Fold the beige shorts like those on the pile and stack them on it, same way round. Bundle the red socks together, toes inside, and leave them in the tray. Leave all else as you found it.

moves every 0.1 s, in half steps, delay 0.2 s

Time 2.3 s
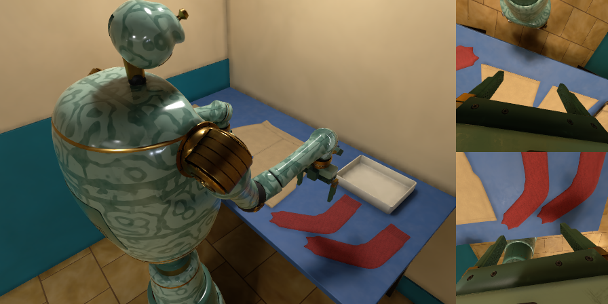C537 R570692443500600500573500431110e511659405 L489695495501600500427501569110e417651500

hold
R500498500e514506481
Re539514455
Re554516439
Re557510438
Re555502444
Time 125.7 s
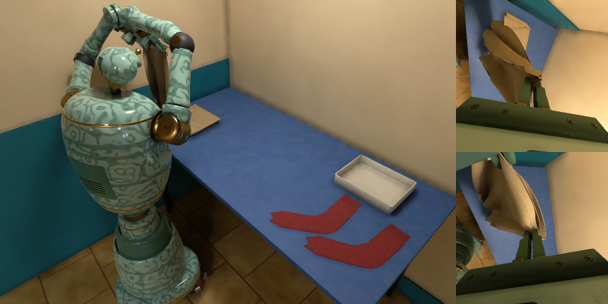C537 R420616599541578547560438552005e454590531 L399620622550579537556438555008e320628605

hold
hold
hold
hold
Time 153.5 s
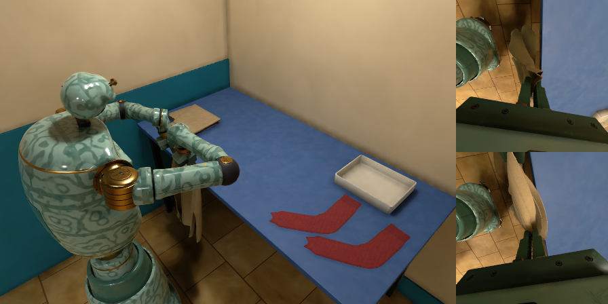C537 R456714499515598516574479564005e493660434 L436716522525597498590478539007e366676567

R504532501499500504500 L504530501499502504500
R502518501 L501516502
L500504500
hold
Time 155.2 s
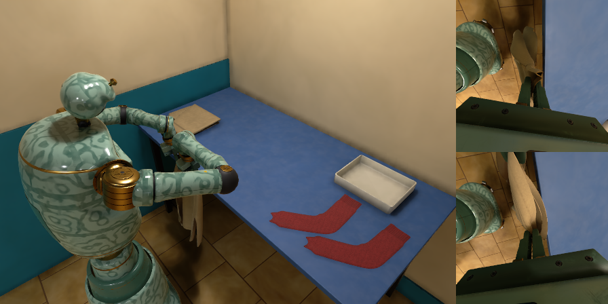C537 R457723500511598514574482564005e492667432 L437725523521598497591482537007e366680565

hold
hold
hold
hold
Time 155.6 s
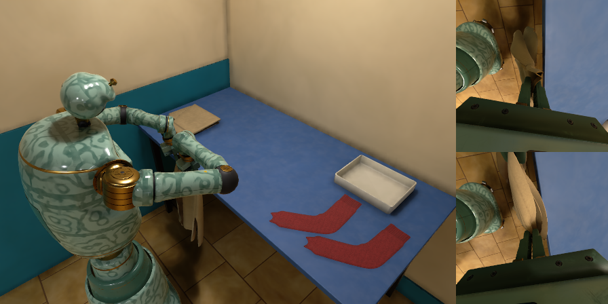C537 R457723500511598514574482564005e492667432 L437725523521598497591482537007e366680565

hold
R506506502499500502500 L503504503499502502500
R511514505499500504500 L508512507499502504500
R514520510499500504500 L513516512501500504500
R515522513499500504500 L514518515501500504500
R517522514499500504500 L516518515500500506500
R521522515498500506500 L519520518500502506500
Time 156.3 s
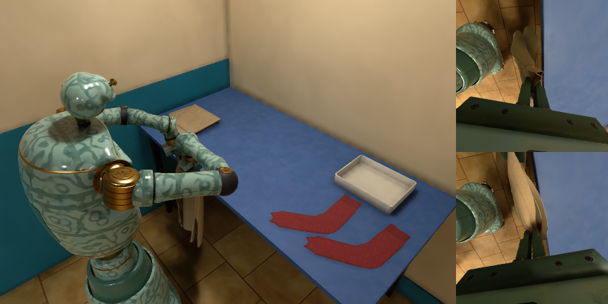C537 R460727501509599513575485565004e491670432 L440728525518598497592484536007e367682564

R522522517498500506500 L521518519502502507500
R525520520498500506500 L523516522500500506500
R527518523498500506500 L526514525500498506500
R530516524499500504500 L529512528499496504500
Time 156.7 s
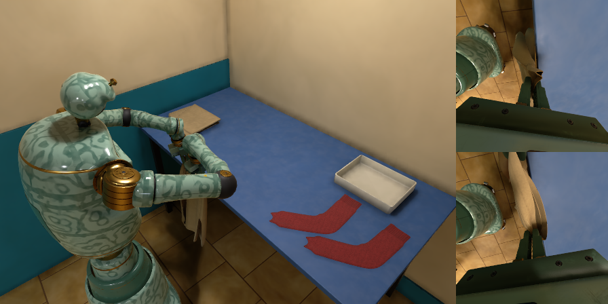C537 R464732505505599512575489565004e490673432 L444732529513599497593489535007e371682562

R532512526499500502500 L531510528499494504500
R535510530499500502500 L533510529499492504500
R535510530497500503500 L533508529501494502500
R537508530 L534506531501494502500
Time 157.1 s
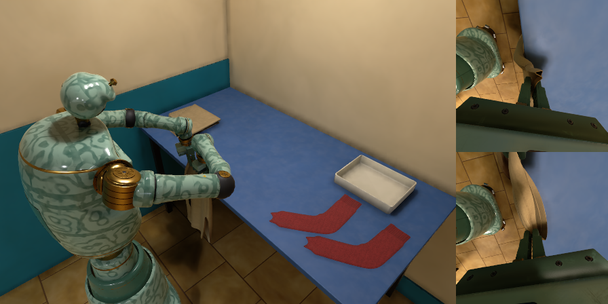C537 R470735510502599511575492565004e489675434 L450735534510599496592492538008e375682560

R534504531498500501500 L534502531499494502500
R535502530 L533502529499494502500
R533500529500500500500 L533500529500492500500
R533500529 L531498528500492500500
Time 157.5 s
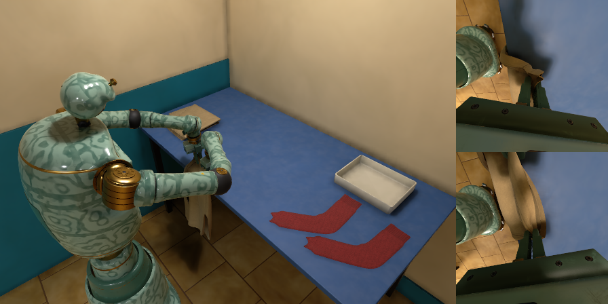C537 R478737517499600508575495565004e485675441 L458737541507600495590495543008e383681556

R532498526 L530496526502494499500
R528498525 L528498525502494499500
R525498522 L525500522501494498500
R525500520 L523498520501494498500
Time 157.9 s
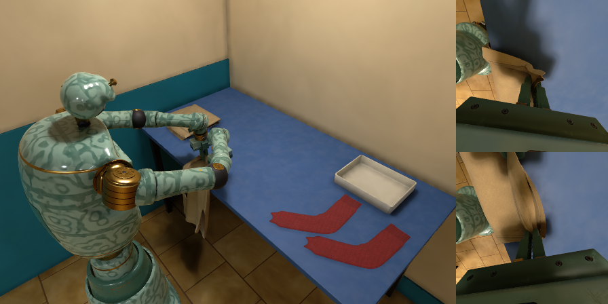C537 R484737522499600508576496565004e483675446 L464737546507600495588496547007e387680553

R522500517 L519498518
R518498516 L516498515502496501500
R510498509 L510498509
hold
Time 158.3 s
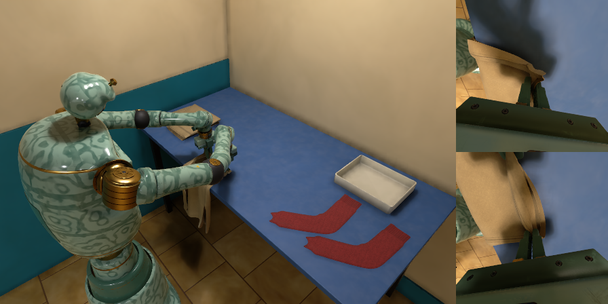C537 R490737527499600508575495565004e479673452 L469737551508600496586496550008e393678550

L500498500
hold
hold
hold
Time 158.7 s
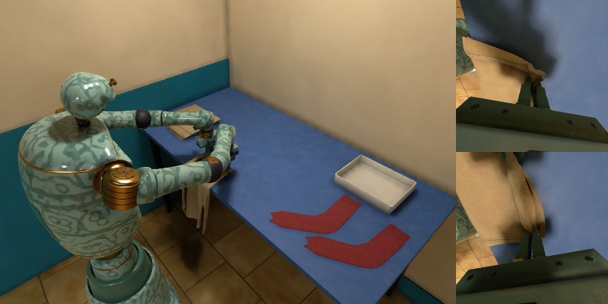C537 R491737528499600508575495565004e479673452 L470737551507600496586495551007e393678549

hold
R501500498
hold
hold
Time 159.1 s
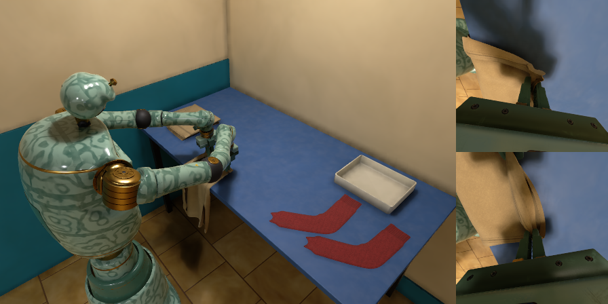C537 R491737528499600508575495565004e479673452 L470737551507600496586495551007e393678549

R500498500
hold
hold
hold
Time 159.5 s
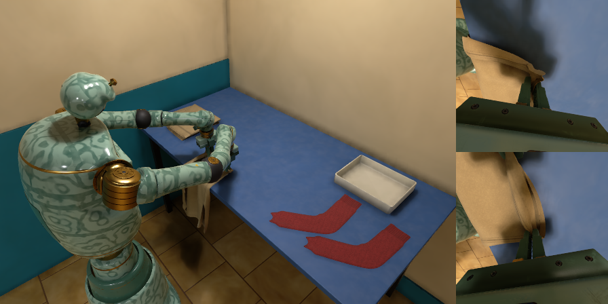C537 R491737527499600508576495565004e479673452 L470737551507600496586496551007e393678549

hold
hold
hold
hold
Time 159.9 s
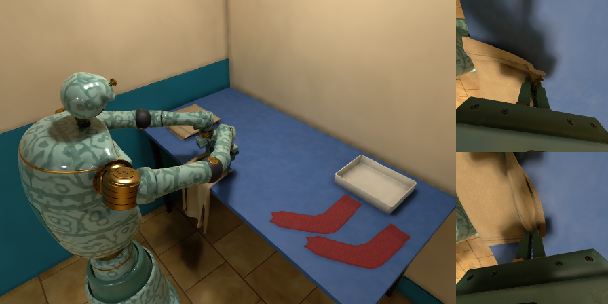C537 R491737528499600508575495565004e479673452 L470737551507600496586496551007e393678549

hold
hold
hold
hold
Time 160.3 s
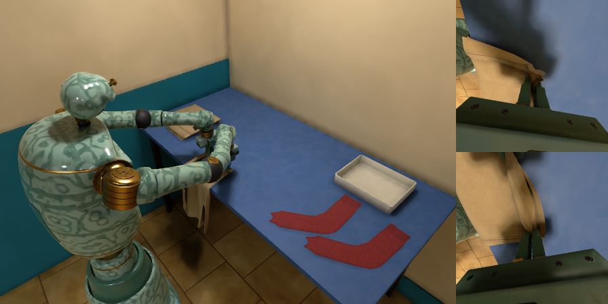C537 R491737528499600508575495565004e479673452 L470737551507600496586496551007e393678549

hold
hold
hold
B502500500
B504500500
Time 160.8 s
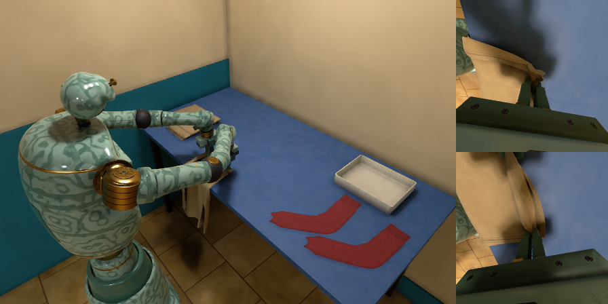C537 R491737528499600508575495565004e479673452 L470737551507600496586496551007e393678549

B506500500
B508500500
B510500500
B512500500
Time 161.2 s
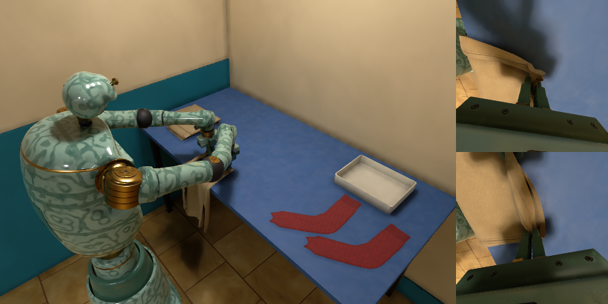C537 R492737529499600508575495565004e480673453 L471737553507600496586496551008e394678550

B514500500
B516500500
B517500501
B518500501
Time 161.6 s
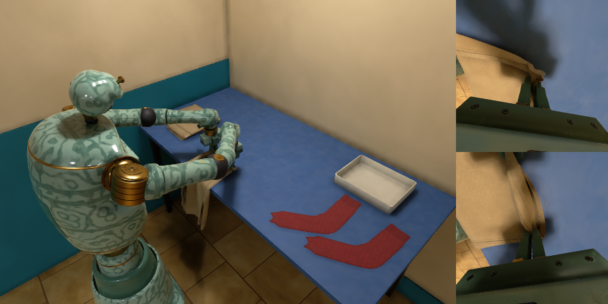C537 R497737533499600508575495565004e485673457 L476737557507600496586495551008e399678554

B520500500
B521500500
B522500500
B522500500
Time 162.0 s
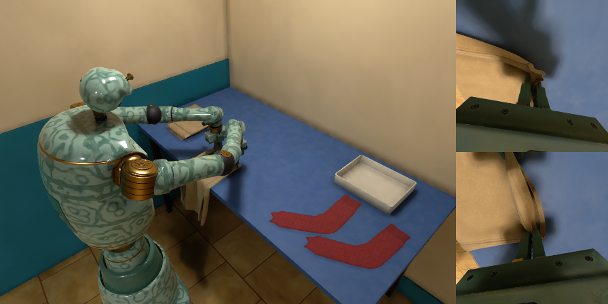C537 R502737537499600508575495565004e489673461 L481737561507600496586495551008e404678558

B523500501
B523500501
B523500500
B523501500
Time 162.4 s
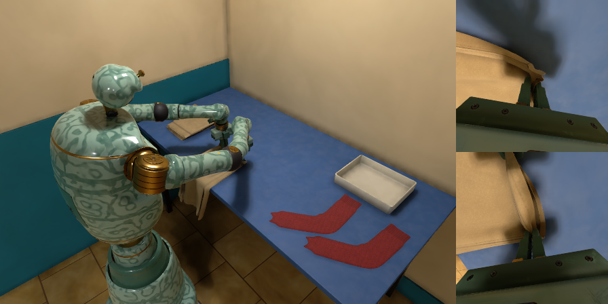C537 R510737545499600508575495566004e498673469 L489737568507600496586495551008e412678566

B524501500
B523500501
B522500501
B522500500
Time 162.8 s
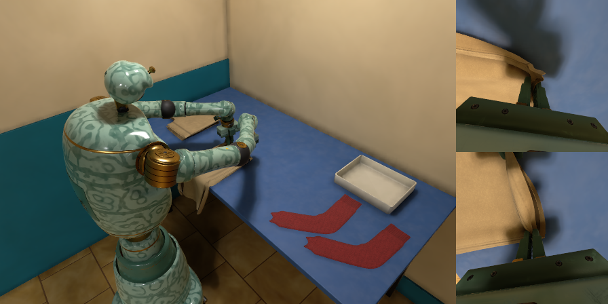C537 R517737551499600508575495566004e505673476 L496737575507600496586496551008e420678572

B521500500
B520500500
B518500500
B517500500
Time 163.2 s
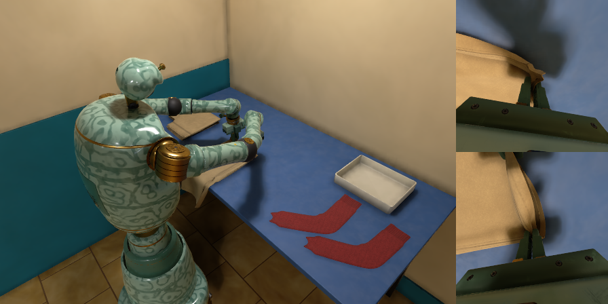C537 R523737556499600508575495566004e510673480 L502737580507600496586496551007e425678577

B516500501
B514500501
B512500500
B511500500
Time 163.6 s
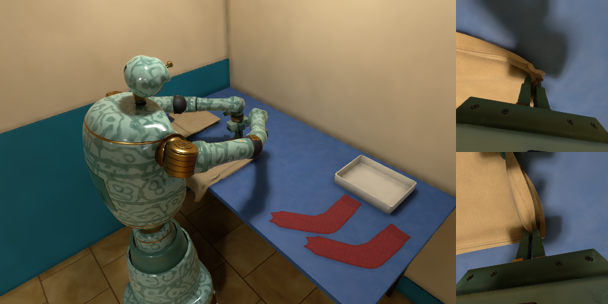C537 R528737561499600508575495566004e516673485 L507737585507600496586495552007e430678582

B509500500
B507500500
B504500500
B502500500
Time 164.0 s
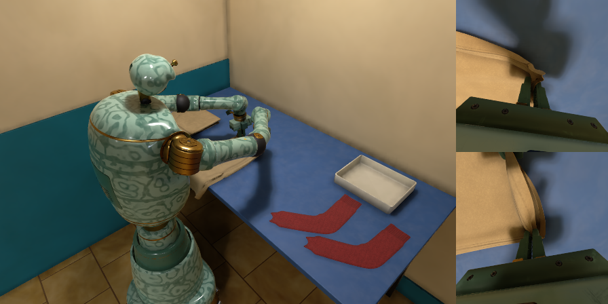C537 R531737564499600508575495566004e519673488 L510737588507600496586496551007e433678585

hold
hold
hold
hold
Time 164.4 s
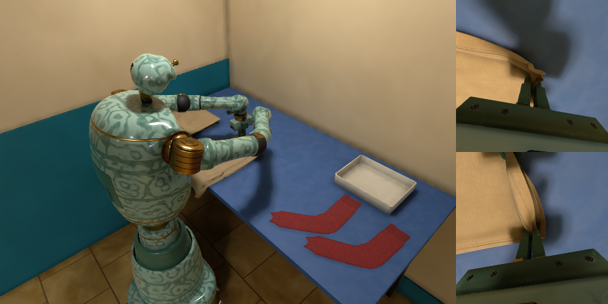C537 R532737564499600508575495566004e520673489 L511737588507600496586495551007e434678585

hold
hold
hold
hold
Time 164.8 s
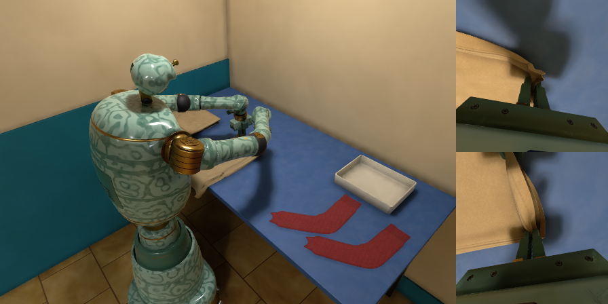C537 R532737564499600508575495566004e520673489 L511737588507600496586495551007e434678585

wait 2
B501500500
B504500500
B509500500
B513500500
B516500500
B516500500
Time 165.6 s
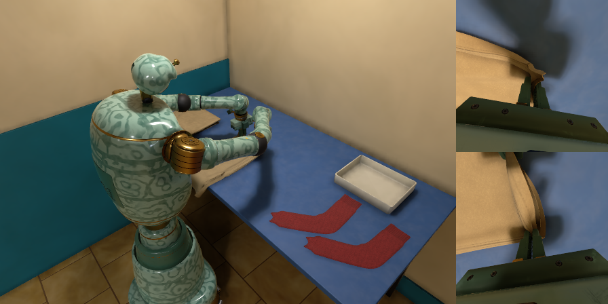C537 R533737565499600509575495566004e521673490 L512737589508600497586495551007e436678587

B515500500
B512500500
B508500500
hold
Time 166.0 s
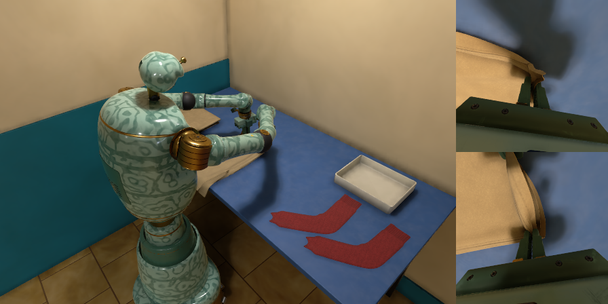C537 R538737570499600508575495566004e526673494 L517737594507600496586496551007e440678591

hold
hold
hold
R500504500 L500504500500496500500
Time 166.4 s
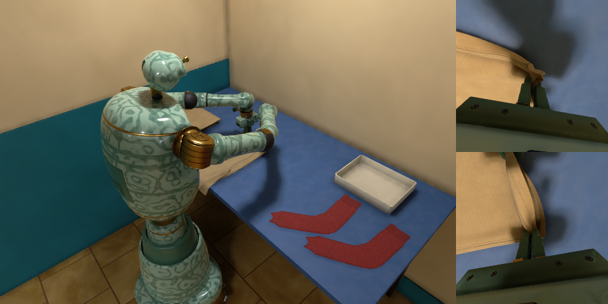C537 R540737571499600508575495566004e528673496 L519737595507600497586495551007e442678592

R500508500502500501500 L500506500499494502500
R500510500 L500510500499490502500
R502512501504500501500 L500512500498490501500
R502514501 L500514500497488503500
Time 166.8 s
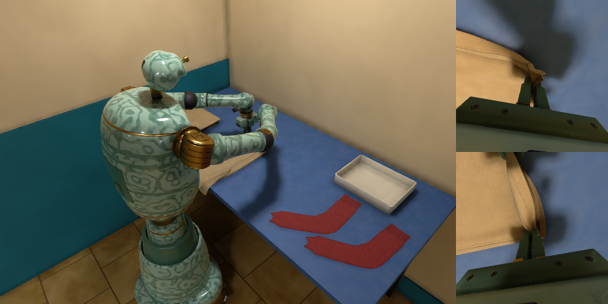C537 R540738571499600509575495566004e528674496 L519738595507600496585496553007e442678592

R502514501504502501500 L500512500497488503500
R500512500 L502510501499490502500
R500510500502500499500 L500508500499492502500
R498506499 L500504500
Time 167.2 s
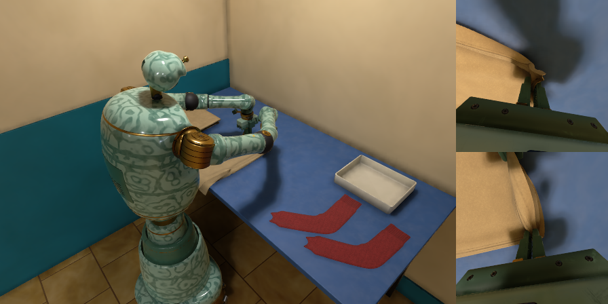C537 R540741572498599511575494565004e527676495 L519740595505600495580499560007e444678590

hold
hold
hold
hold
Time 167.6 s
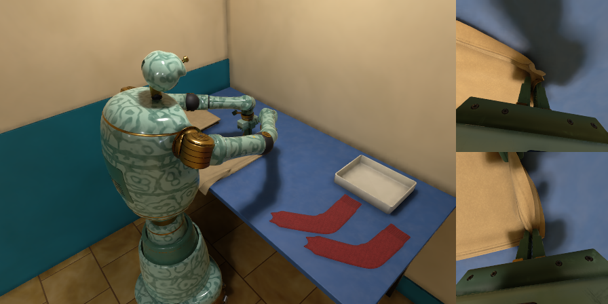C537 R540742572499599512575493565004e527676494 L519742595505600495578499563007e445678589

hold
L499500502
hold
L500500500
L500500500500498500500
hold
R500502500500500500540 L500500500500500500540
R502504501500500500540 L505500504501500498540
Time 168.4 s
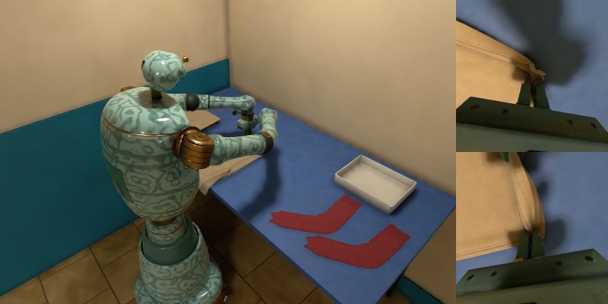C537 R540742572499599512575493565004e527676494 L519742595505600495578500563007e445678589

R503502503500500500534 L512498510503500497534
R506498506 L516496515506500495500
R508498509 L518496516506500494500
R508500509 L519498518506498494500
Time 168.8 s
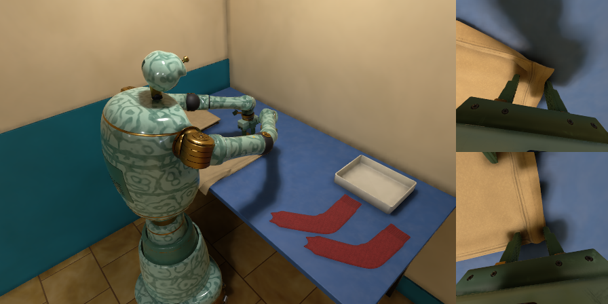C537 R541742572499599512575493565050e527676495 L521742597506600496578498563050e447678587

R508500509502500499500 L521498519506498494500
R508500507 L518496516506500494500
R507496504 L515494513504500495500
R502476501 L506484508503500497500
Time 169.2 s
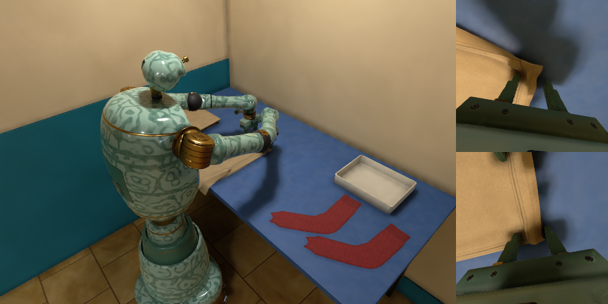C537 R543742574499599513575492565050e525676498 L525741601510599500577492563050e449676585

R497456497501500498500 L497470503503500497500
R494438492502500499500 L487458500503500497500
R490432486502500499500 L484452499
R485428481500500500500 L482448499501500498500
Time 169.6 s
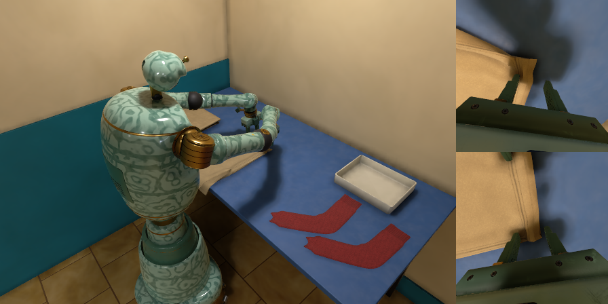C537 R543736574500599514575491565050e528673495 L526737602513599502577488563050e446675589

R478430477498500501500 L478446497501500498500
R471426472495500503500 L470444495498500499500
R462424465e528456475 L466440494493500502500
R452426458494500505500 L462440493491500503500
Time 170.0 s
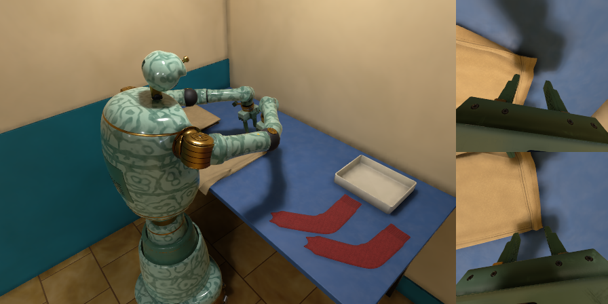C537 R539722570500599514575491565050e535667489 L522727602515599503576486563050e440673596

R444428451494500505500 L461440492491500503500
R437432445494498505500 L456442493493500504500e469468532
R430436441494498505500 L452444492493500504500
R426444440494500505500 L451448489492502506500
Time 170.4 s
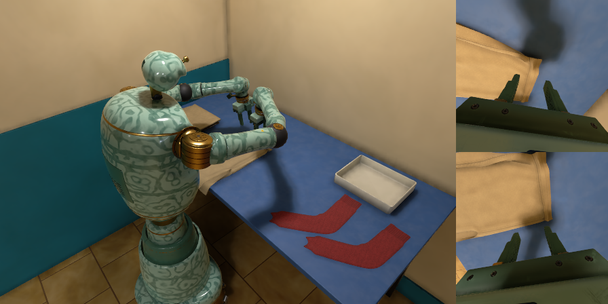C537 R531708562499599512576493565050e539660484 L515716601514599499577490564050e435670601

R424452439494500505500 L453454490492502506500
R426460440494500505500 L455458490493500504500
R430466443494500505500 L457462491493500502500
R436474449494500505500 L461470492493500502500
